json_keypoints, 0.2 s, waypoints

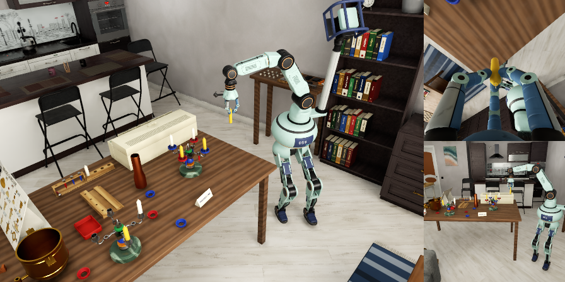R 43 -547 374, 0 -1 -100, -73 69 -1, 14, tips 0 -14 146, 15 8 146, -12 8 146. Base. Camera 1725 -1067 1230, -83 19 -52, 26 96 -6
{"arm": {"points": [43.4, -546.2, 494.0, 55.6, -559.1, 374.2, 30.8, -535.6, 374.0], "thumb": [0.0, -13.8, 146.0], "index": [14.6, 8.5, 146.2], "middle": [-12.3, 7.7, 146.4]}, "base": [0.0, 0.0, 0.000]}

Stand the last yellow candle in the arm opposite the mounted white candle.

{"arm": {"points": [45.0, -545.5, 494.4, 51.8, -553.7, 374.4, 37.3, -539.9, 374.3], "thumb": [1.0, -3.7, 141.0], "index": [-2.6, -0.1, 136.4], "middle": [4.7, 0.3, 137.2]}, "base": [43.5, 3.9, -0.071]}
